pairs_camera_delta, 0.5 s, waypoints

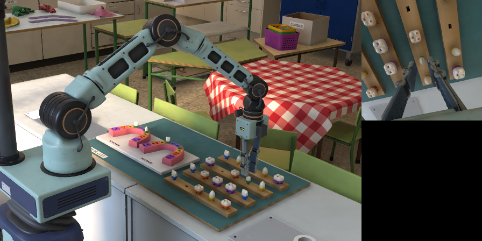R 225 156 1778, -2 93 37, 74 -23 63, 26. Base. Camera 882, 2 -93 -37

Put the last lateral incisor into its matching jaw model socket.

position x=+0 y=+23 z=+10 grip=-19 | base forward=+0 left=+0 turn_left=+0.0
